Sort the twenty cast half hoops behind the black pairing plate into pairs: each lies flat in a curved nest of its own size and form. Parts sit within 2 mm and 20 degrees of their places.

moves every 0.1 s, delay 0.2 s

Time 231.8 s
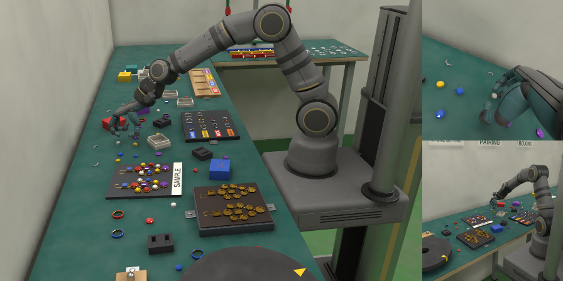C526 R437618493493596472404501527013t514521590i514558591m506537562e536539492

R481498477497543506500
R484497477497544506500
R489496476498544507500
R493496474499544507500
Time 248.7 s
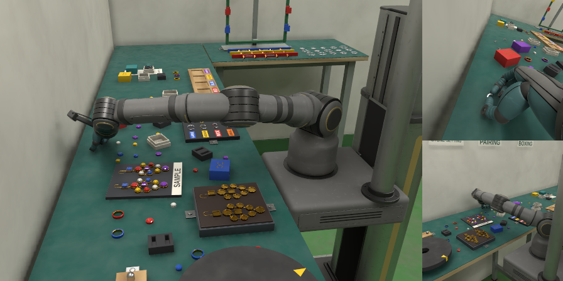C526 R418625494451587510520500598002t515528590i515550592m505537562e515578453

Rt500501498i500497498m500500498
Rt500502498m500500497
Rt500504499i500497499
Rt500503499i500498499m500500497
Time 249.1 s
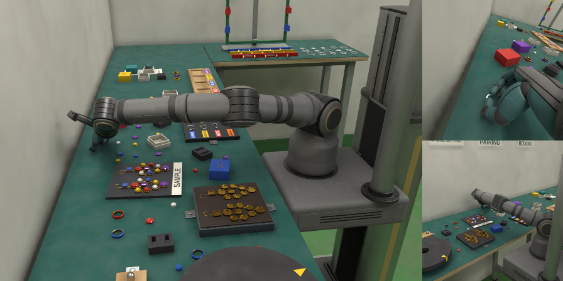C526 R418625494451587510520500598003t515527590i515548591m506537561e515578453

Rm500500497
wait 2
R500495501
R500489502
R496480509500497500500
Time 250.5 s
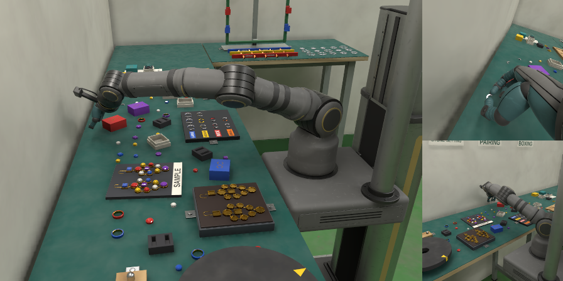C526 R411616513451587495491500600003t515527590i515549592m506537557e514568465

R527499553500466501500m500500499
R538498546500466501500t501505498i501496498
R548496539500466501500m500501498
R558495531500466501500
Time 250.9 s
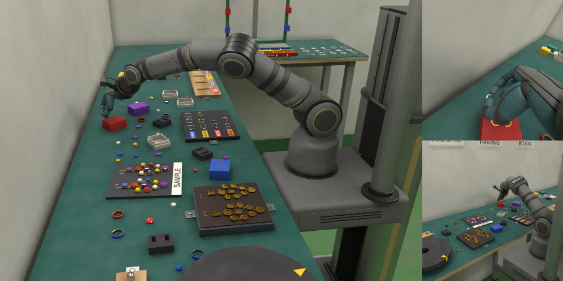C526 R415616532456587477455501589003t515527590i516549592m506537557e517556487

R567495524500466501500
R576496516500465501500
R584497509500465501500
R592498501499465500500e550483512
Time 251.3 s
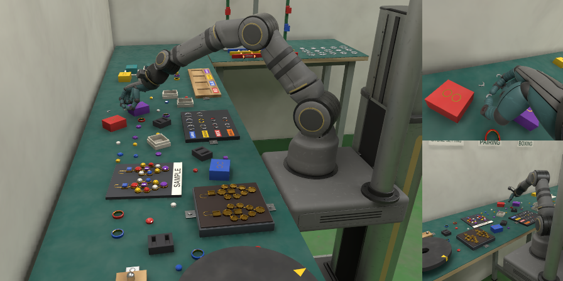C526 R433616543467587463426501567003t515527590i516549592m506538555e533546510

R598499495499465500500e544483500
R604500488499465500500
R606501483499466500500
R603506479498468499500
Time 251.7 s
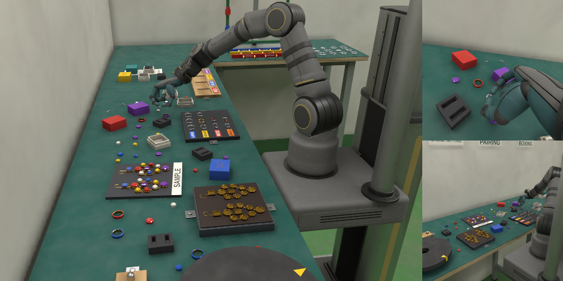C526 R462615545483587454406500535003t515527590i516549592m506538555e550541517

R594511477498471499500
R575515479498477499500
R555516483498482499500
R533512489
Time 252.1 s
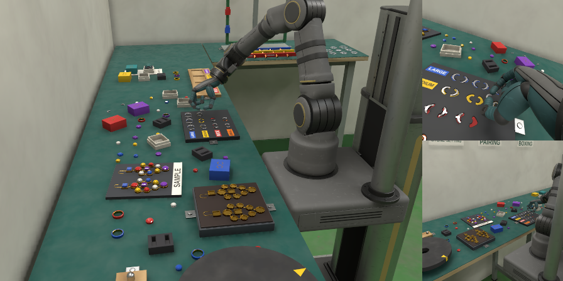C526 R495617540499587451400499500003t515527590i516549592m506538555e561536512

hold
Rt500504499
Rt500503499i500497499
Rm500499501
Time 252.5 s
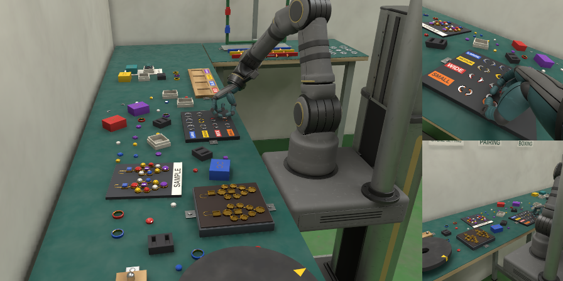C526 R510621536507587451401499485003t515527590i516549592m506538555e563535511

Rm500499502
hold
hold
hold
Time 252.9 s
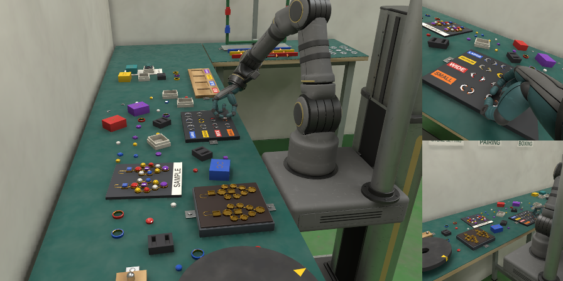C526 R510621535507587451401500485003t515527591i515549592m506537555e563535511

hold
R499501500500497500500
R499502500500494499500
R499503500500492499500
R499503499
R499503499
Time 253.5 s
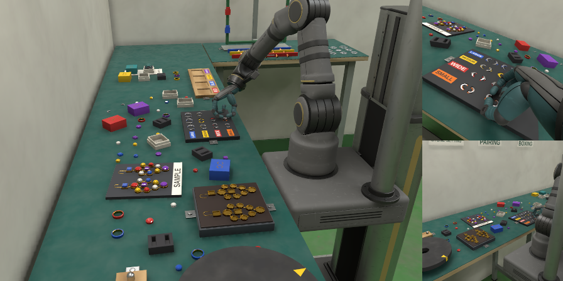C526 R510621536510587451402500481003t515527591i515549592m506537556e563535512

hold
hold
hold
hold
R500499501
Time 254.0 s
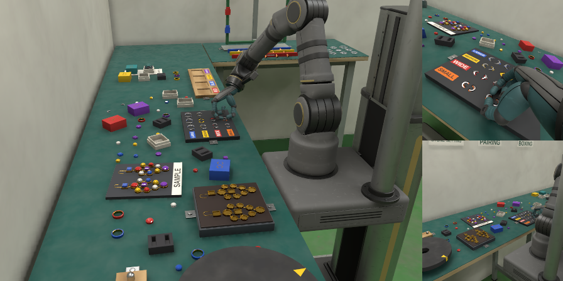C526 R510622535512586451403500477003t515527591i515549592m506537556e562536513

hold
Rt500502499
Rt500501500i500499500
R499500500t500499500i500501500
Rt500498500i500502500
Rt500497500i500503500
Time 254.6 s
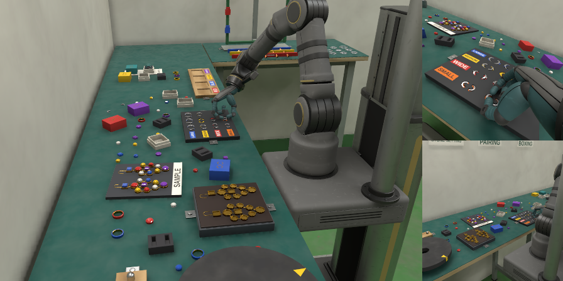C526 R510622536512586451403501477003t515527591i515549592m506537556e562536513

Rt499494501i499507500m500500502
Rt499497500i499506499m500500504
Rm500500505
hold
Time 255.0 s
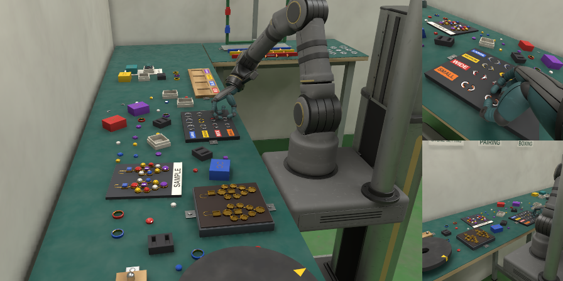C526 R510622536512586451403501477009t515523591i515553592m506537557e562536513

hold
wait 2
R499497500m500500501
R497493500500501500500
R488487503500504500500
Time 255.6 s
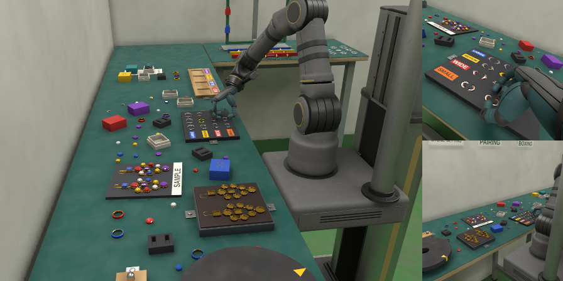C526 R510622536512586451403501477011t514523591i514556591m506537562e562536513

R475483508500509500500
R453484517500518500500
R432486525500526500500
R414492532500533500500
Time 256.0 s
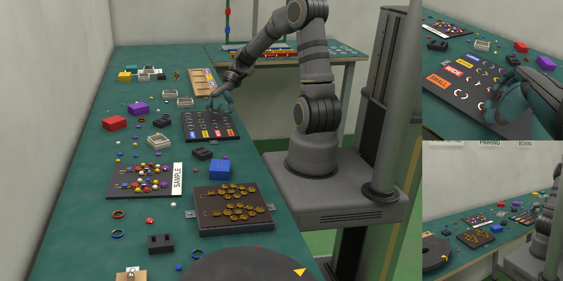C526 R506618537509587451401501483011t514523591i514556591m506537563e562536512

R403495536500538501500
R399498537501542501500
R400499535501544501500
R405500532501544501500
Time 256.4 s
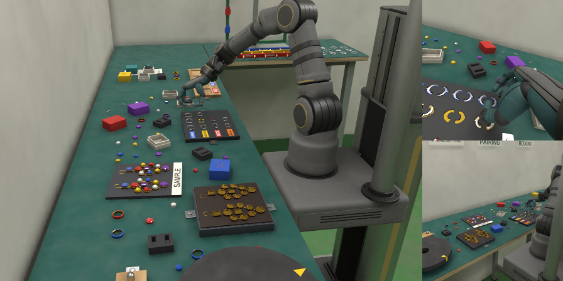C526 R478615547492586450402501518011t514523591i514556591m506537563e556539516

R410500529501544501500
R417500525501544501500
R422500520501544501500
R430500513502544501500
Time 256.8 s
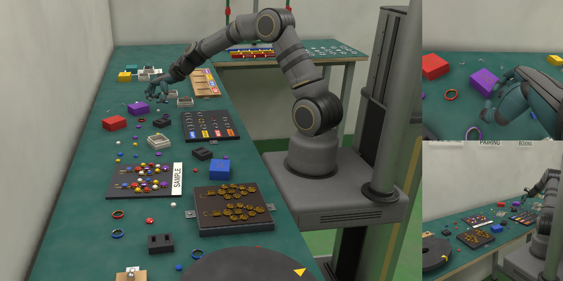C526 R448616558471587460422502562011t514523591i514556591m506537563e542545518

R436499505502543501500
R446499497503540501500
R456501490503536501500
R468507487503529501500
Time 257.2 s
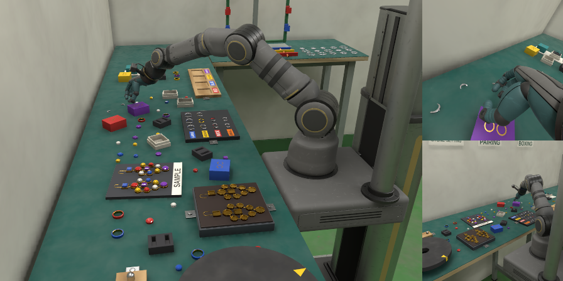C526 R425617563456587477460503591011t514523591i514556591m506537563e522555507

R478513488503521501500
R488514492502513501500
R495512497
R499508499
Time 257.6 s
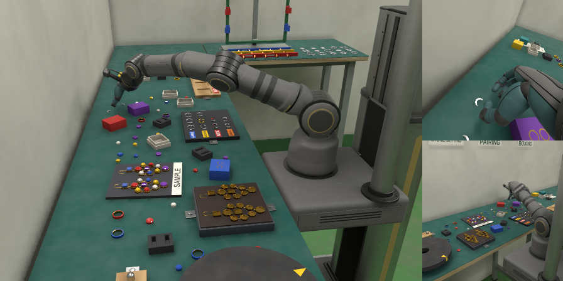C526 R415619560451587494490501599011t514523591i514556591m506537563e510571496

hold
hold
hold
hold
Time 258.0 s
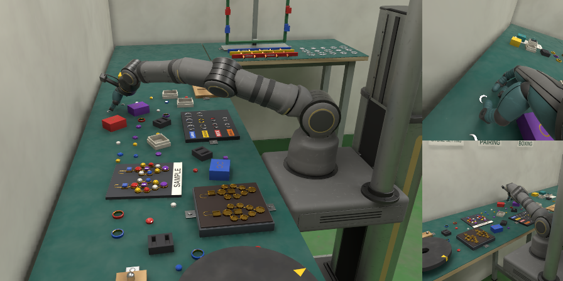C526 R414622560450587497493500600011t514523591i514556591m506537563e508574494

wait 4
R499500501
R497501501
R495503500
R494503500
R494504500
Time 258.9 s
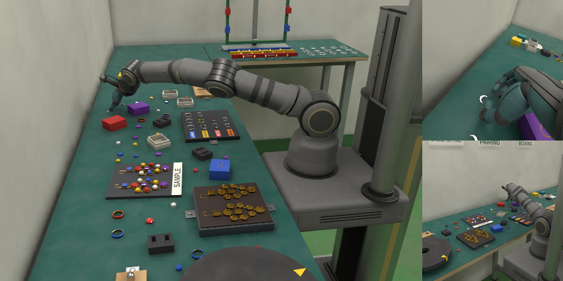C526 R413622560450587497493500600011t514523591i514556591m506537563e508575495

R495505500
R496505500
R497505500
R499505501
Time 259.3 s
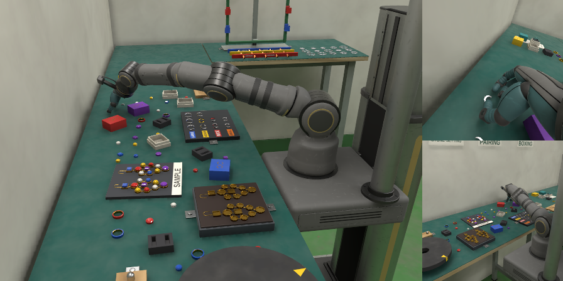C526 R412624560450587497493500600011t514523591i514556591m506537563e507578497

R499505500
R500505500
R500504500
R500504500
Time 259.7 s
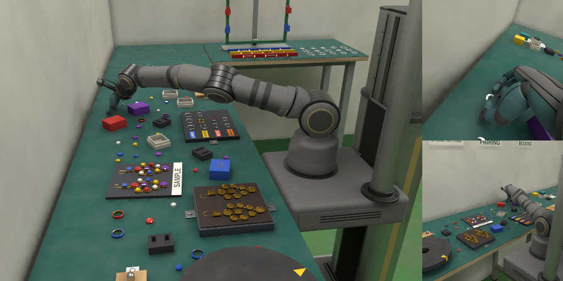C526 R411625560450587497493500600011t514523591i514556591m506537563e507579497

R500499500
hold
hold
hold
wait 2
